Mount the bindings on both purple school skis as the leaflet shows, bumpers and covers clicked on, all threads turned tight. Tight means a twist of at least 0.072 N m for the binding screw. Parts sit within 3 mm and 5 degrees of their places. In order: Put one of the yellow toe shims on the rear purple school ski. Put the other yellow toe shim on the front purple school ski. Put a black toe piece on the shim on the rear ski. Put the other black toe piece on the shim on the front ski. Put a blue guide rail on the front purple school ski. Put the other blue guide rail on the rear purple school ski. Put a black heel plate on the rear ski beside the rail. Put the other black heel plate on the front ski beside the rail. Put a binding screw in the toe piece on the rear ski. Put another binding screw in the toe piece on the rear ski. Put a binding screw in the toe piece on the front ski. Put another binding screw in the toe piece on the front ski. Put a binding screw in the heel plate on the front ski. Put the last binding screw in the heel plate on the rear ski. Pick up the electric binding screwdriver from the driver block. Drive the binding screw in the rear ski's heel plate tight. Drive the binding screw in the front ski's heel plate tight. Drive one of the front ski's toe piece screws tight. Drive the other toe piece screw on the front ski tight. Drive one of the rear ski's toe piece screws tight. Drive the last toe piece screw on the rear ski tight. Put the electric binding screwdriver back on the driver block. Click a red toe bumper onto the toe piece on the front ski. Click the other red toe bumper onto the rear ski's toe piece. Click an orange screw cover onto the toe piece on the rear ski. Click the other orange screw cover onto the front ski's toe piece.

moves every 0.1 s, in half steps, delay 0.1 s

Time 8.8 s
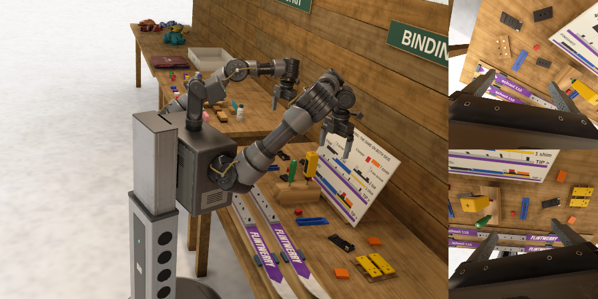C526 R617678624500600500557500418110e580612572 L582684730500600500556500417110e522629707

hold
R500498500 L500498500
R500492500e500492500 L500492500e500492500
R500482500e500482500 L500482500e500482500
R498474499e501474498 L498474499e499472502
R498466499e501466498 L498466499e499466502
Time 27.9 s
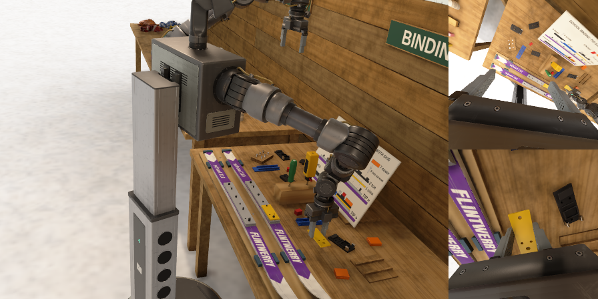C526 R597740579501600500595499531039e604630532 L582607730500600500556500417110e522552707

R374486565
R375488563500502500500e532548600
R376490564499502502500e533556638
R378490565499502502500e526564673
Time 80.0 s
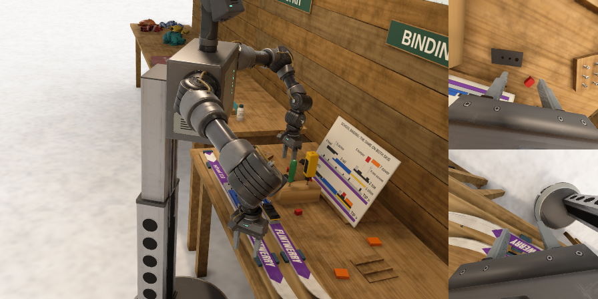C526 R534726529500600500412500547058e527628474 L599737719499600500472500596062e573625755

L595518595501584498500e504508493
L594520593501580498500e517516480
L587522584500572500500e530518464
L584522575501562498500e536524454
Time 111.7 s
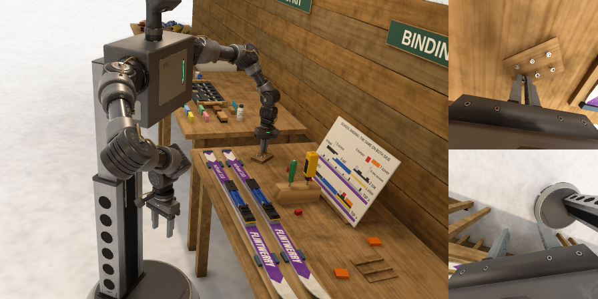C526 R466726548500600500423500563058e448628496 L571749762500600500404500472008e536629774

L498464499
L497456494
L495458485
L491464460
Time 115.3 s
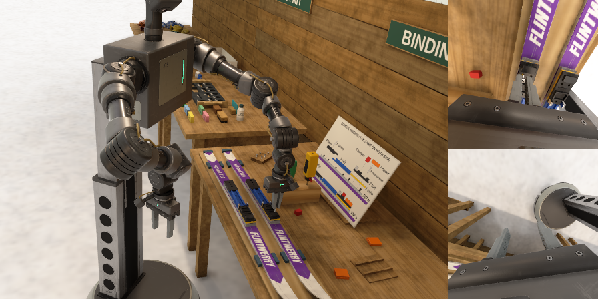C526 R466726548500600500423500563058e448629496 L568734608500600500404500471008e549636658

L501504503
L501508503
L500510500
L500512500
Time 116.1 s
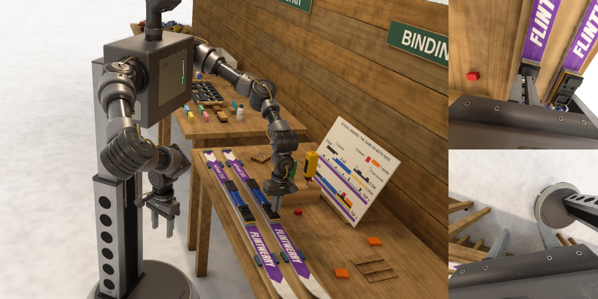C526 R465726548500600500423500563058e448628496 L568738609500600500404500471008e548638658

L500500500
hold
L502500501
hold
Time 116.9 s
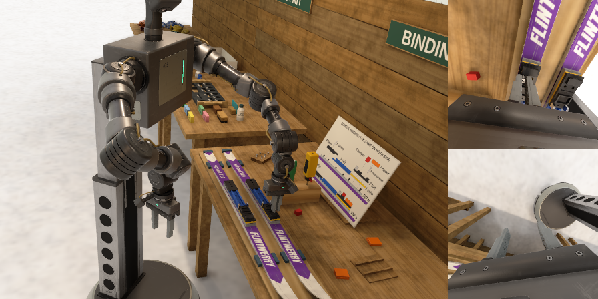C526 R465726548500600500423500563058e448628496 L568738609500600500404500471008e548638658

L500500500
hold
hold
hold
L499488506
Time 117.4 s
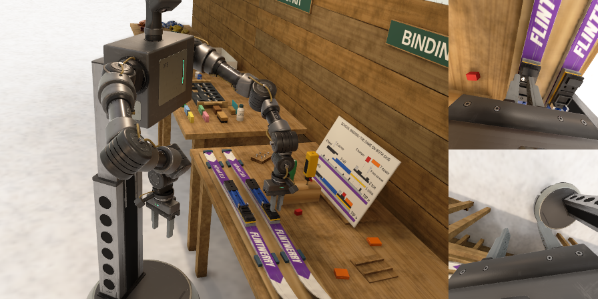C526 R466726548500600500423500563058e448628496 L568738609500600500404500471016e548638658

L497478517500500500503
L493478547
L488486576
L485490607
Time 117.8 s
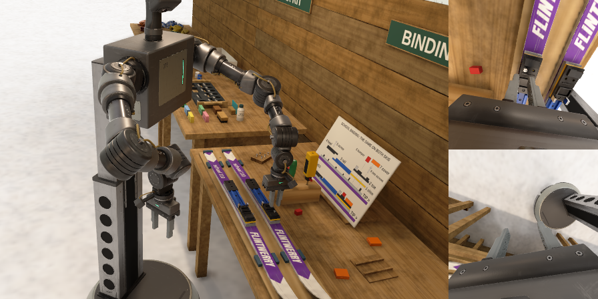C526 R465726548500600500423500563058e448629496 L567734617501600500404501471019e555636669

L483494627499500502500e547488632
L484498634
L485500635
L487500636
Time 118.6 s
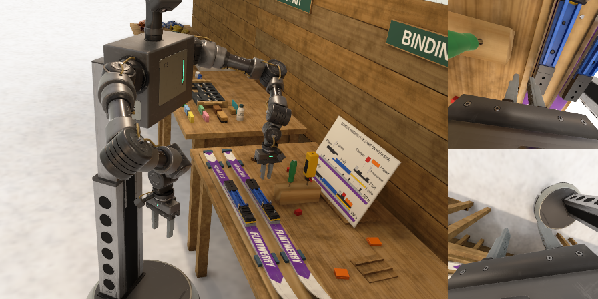C526 R466726548500600500423500563058e448629496 L563734671501600499404500472019e563632722

L500506637e470488622
L502506634e463484618
L507506634
L510506636
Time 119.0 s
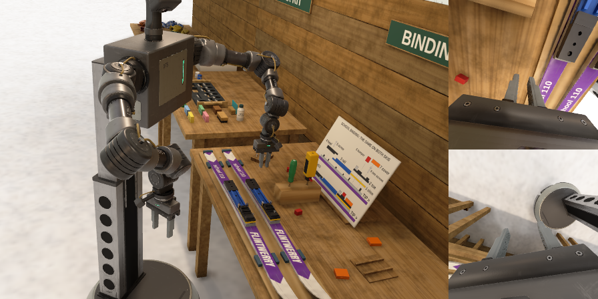C526 R466726548500600500423500563058e448629496 L564735699500600500404500472019e555629747

L512508633
L517510633
L521510633
L527510632500500500500e453486560
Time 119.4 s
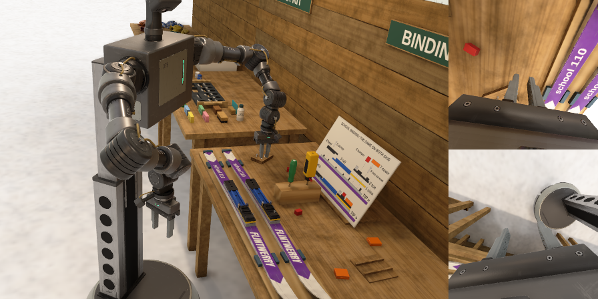C526 R466726548500600500423500563058e448629496 L567737726500600500404500472019e544627766

L529512628e461486547
L531516620e473494530
L533520610
L528520582
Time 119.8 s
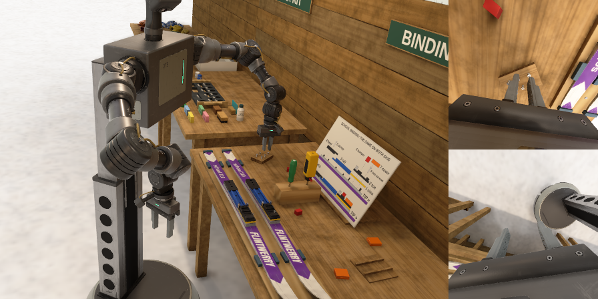C526 R466726548500600500423500563058e448628496 L574740751500600500404500472019e538625773

L521518552
L510510522
hold
L501500498
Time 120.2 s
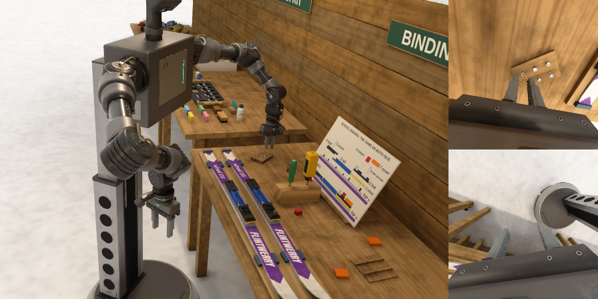C526 R466726548500600500423500563058e448628496 L576742758500600500404500472019e538627773

hold
hold
L500514500
L500528500
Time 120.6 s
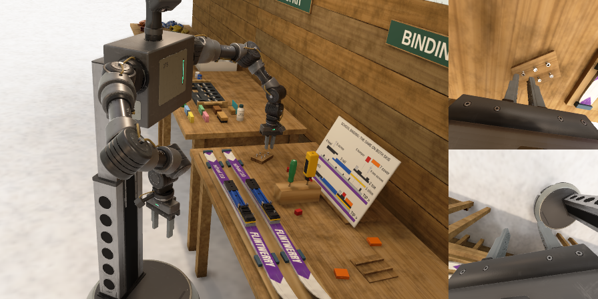C526 R466726548500600500423500563058e448628496 L577743758500600500404500472019e538627772

L500532500
L500528500
L500516500
L498506499
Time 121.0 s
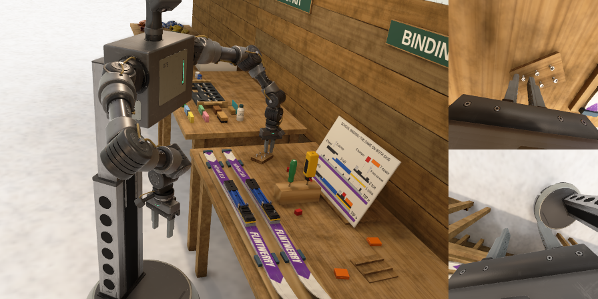C526 R466726548500600500423500563058e448628496 L577749758500600500404500472019e539631770

hold
L499500502500500500488
hold
L500500500
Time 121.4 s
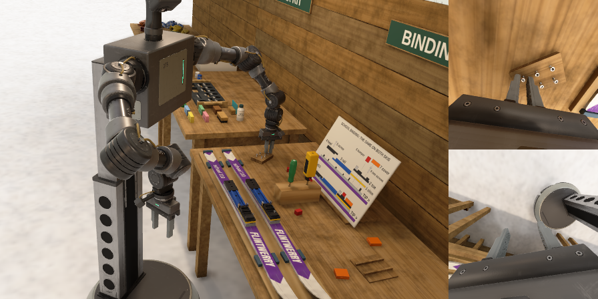C526 R466726548500600500423500563058e448628496 L576749758500600500404500472008e539631770

hold
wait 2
L500480500
L501462498
L498452492
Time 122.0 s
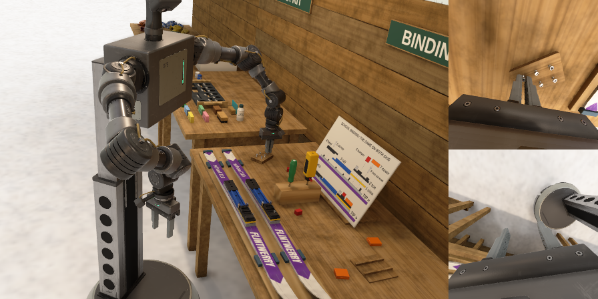C526 R466726548500600500423500563058e448628496 L577745758500600500404500472007e538629772

L493456480
L486458450e499474506
L480464419e510480494
L476468391e520490482
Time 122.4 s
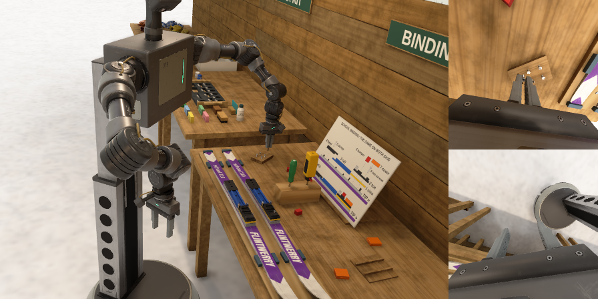C526 R466726548500600500423500563058e448628496 L574737748500600500404500472007e538624773

L476472375e535494465
L475474365
L476478363
L481482363
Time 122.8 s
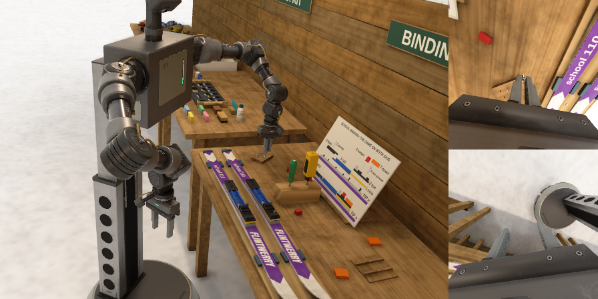C526 R466726548500600500423500563058e448629496 L569731722500600500404500472007e546624764

L483486363
L484488361e558508397
L487488365
L490490364
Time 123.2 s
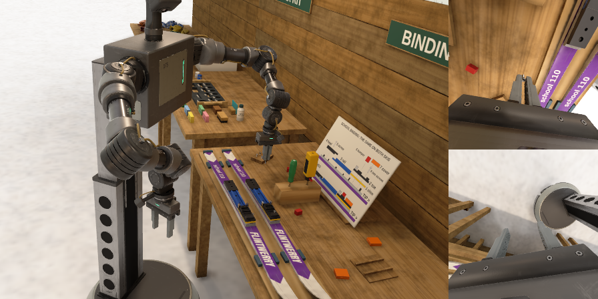C526 R466726548500600500423500563058e448628496 L566729694500600500404500472007e557626744

L491494362
L491496362e532510370
L493496361
L495498362
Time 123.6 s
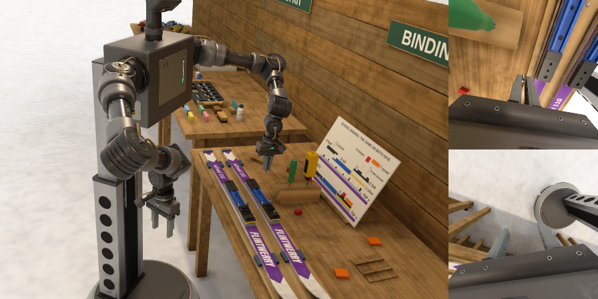C526 R466726548500600500423500563058e448629496 L564728666500600500404500472007e564628718

L495498358
L496502361
L498504362e483508363
L500508363e473504361
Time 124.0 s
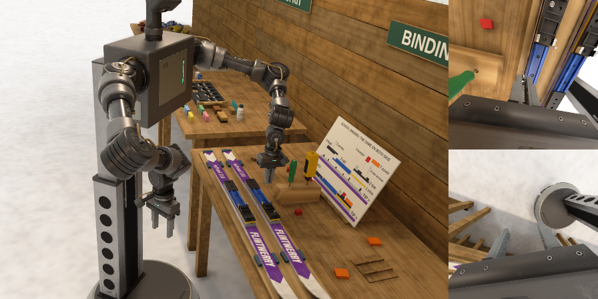C526 R466726548500600500423500563058e448629496 L563728637499600500404499472007e563631691

L502508362
L502512378
L502516399
L503520437499500497500
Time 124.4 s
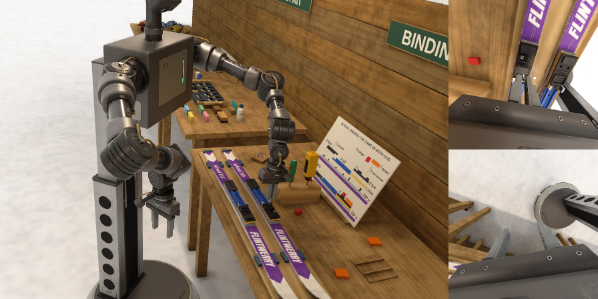C526 R466726548500600500423500563058e448629496 L563731612499600500404499472007e553633665

L503524467
L503518490
hold
hold
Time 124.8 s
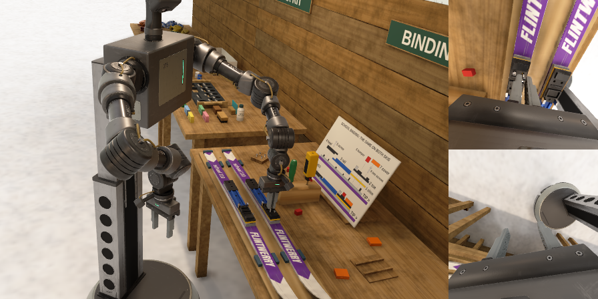C526 R466726548500600500423500563058e448628496 L563734607500600500404500471007e550636659

hold
hold
hold
L500502500
L500504500
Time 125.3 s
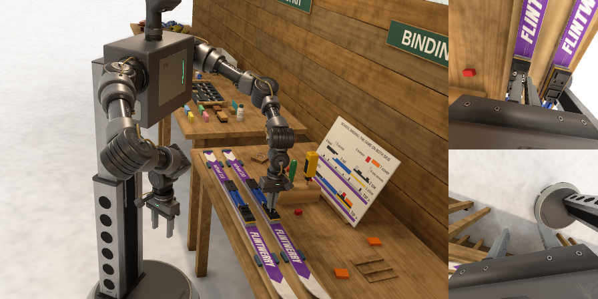C526 R466726548500600500423500563058e448629496 L564734607500600500404500471007e550636659

L497508501
L497510501
L500512500
L500512500
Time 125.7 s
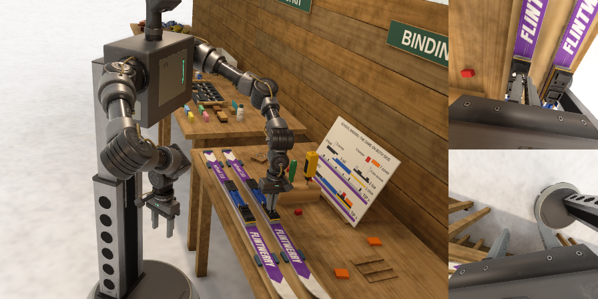C526 R466726548500600500423500563058e448629496 L563736607500600500404500472007e549637659

L500512500
L500512500
L500508500
hold
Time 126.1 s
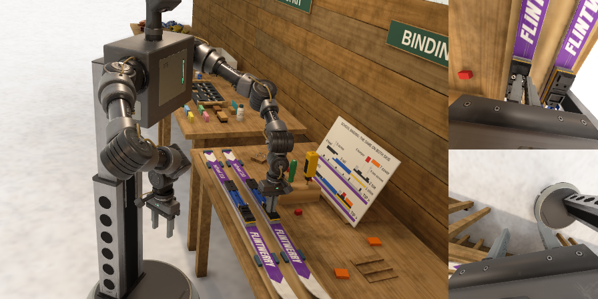C526 R466726548500600500423500563058e448629496 L563738607500600500404500472007e548639658

hold
L500500500500500500508
hold
hold
hold
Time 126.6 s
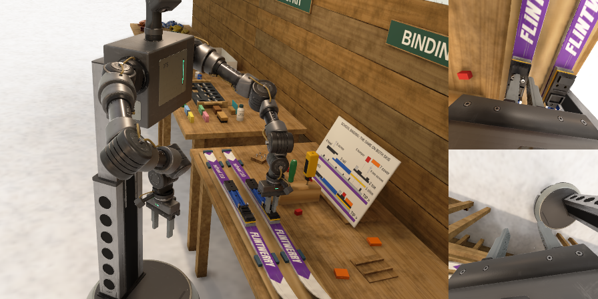C526 R466726548500600500423500563058e448629496 L563739607500600500404500472015e548639658

hold
hold
L500500504
L499500506
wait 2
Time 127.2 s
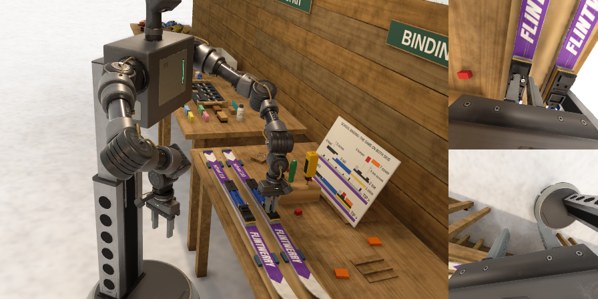C526 R466726548500600500423500563058e448629496 L563739608500600500404500471015e548639659

hold
L498500499500500500491
hold
hold
hold
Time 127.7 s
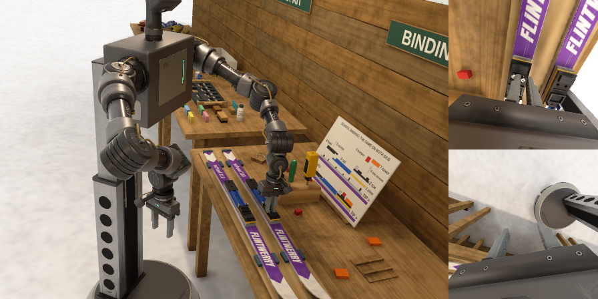C526 R466726548500600500423500563058e448629496 L563739608500600500404500471008e548639659

hold
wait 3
L499492502
L498484503
L500478504502500501500
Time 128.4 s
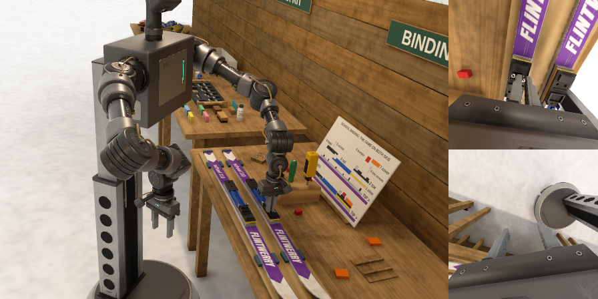C526 R466726548500600500423500563058e448629496 L563737608500600500404500472008e549638660

L501480503505500503500
L501488498512500507500
L502494497517500510500
L500498496519500511500
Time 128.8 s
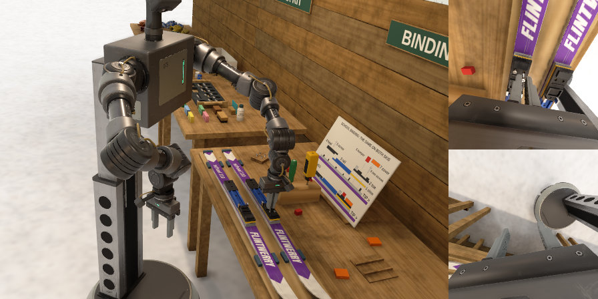C526 R466726548500600500423500563058e448629496 L563734608496600507404498472008e545637652

L499496497517500510500e411520406
L500494496
L504490493
hold
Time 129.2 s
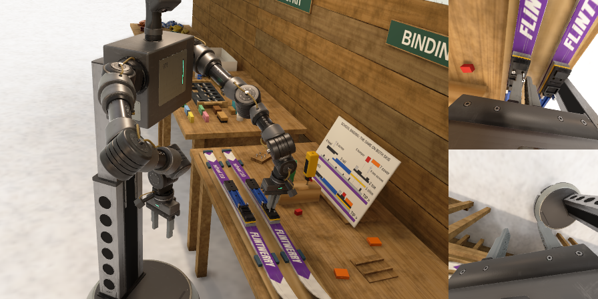C526 R465726548500600500423500563058e448628496 L563733607491599515404496471008e532639640

hold
hold
L500502500
hold
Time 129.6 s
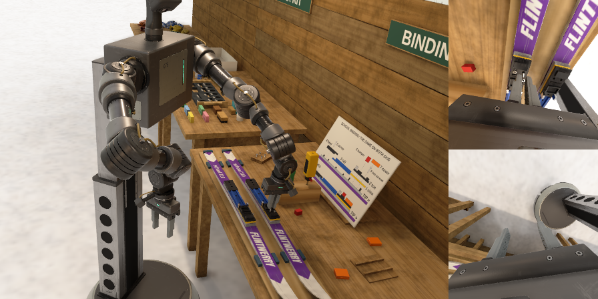C526 R466726548500600500423500563058e448629496 L563734607491599514404496471008e532639640

L499502502502500497500
L499504502503500495500e507492504
L499508502e506496506
L501510503499500497500e502506504
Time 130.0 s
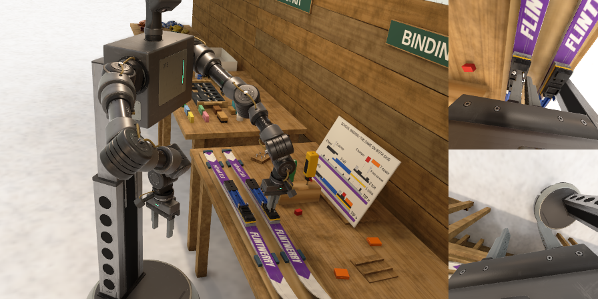C526 R466726548500600500423500563058e448629496 L563735608493599516404498471008e533639640

L500512500e495512497
L500512500e491510495
L500512500e490510494
L500510500e493508496
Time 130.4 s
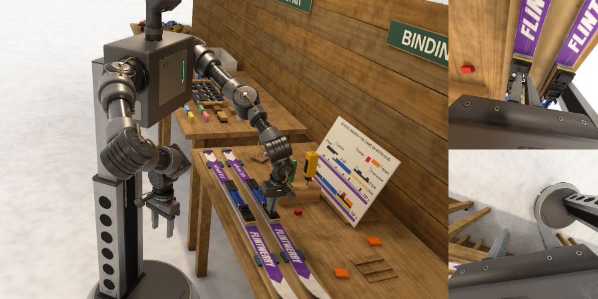C526 R466726548500600500423500563058e448628496 L563737607494599515404499471008e531641640

Le498504496
hold
hold
L500500500500500500508
hold
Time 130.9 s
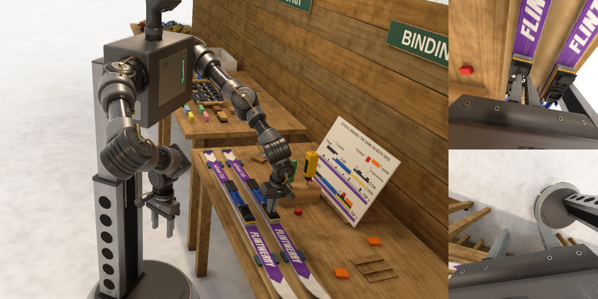C526 R466726548500600500423500563058e448629496 L563738608494599515404499471008e531642639

hold
hold
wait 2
L500490507
L498480520502500501503
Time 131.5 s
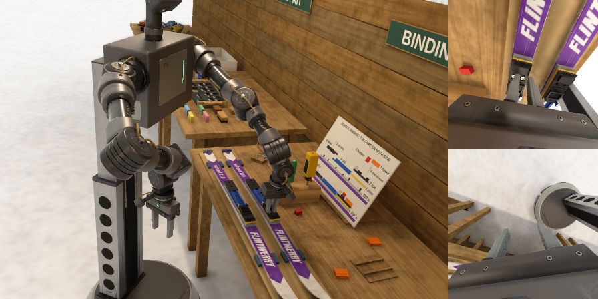C526 R466726548500600500423500563058e448629496 L563738608494599515404499471016e532641640

L498478547
L495482576500500500500
L498484606496500500500
L496490625
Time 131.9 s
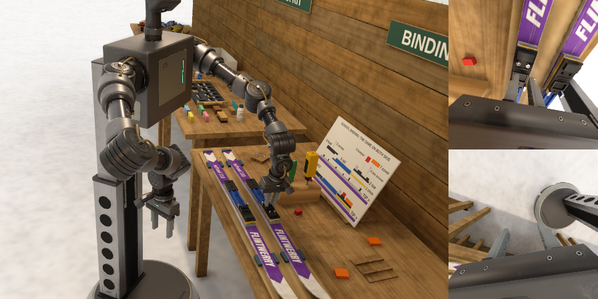C526 R466726548500600500423500563058e448628496 L563734618495599516404499471019e551636661

L494494636497500501500
L492498635497500501500
L494500636498500499500
L497502635496500500500
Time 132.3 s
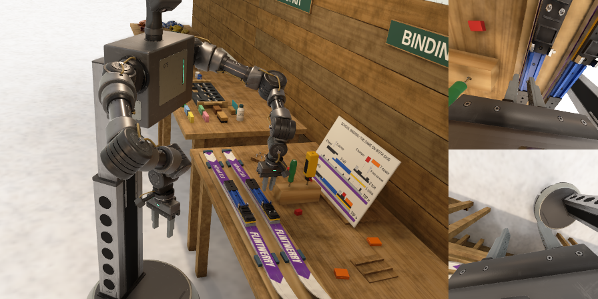C526 R466726548500600500423500563058e448628496 L562733645495599513404499472019e562635692

L499502636496500500500e511490643
L499504636496500500500e500486637
L499504636
L498506633496500500500
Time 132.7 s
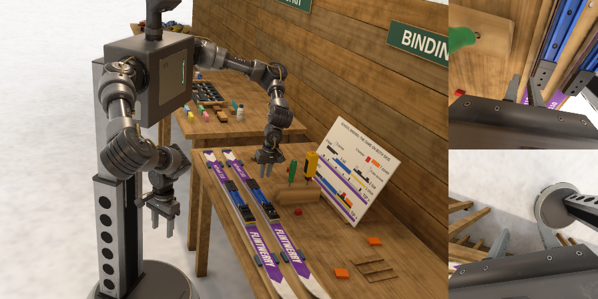C526 R466726548500600500423500563058e448628496 L562733673497599510404500472019e563633721

L501506633496500500500
L502506634496500500500
L503508632496500500500e453484619
L503510632495500497500e445478616
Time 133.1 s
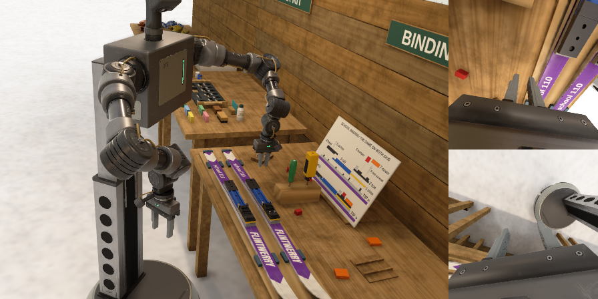C526 R466726548500600500423500563058e448628496 L563734700497600507404499472019e555631748

L504510630495500497500
L505510633495500497500
L506512631
L508516632497500498500
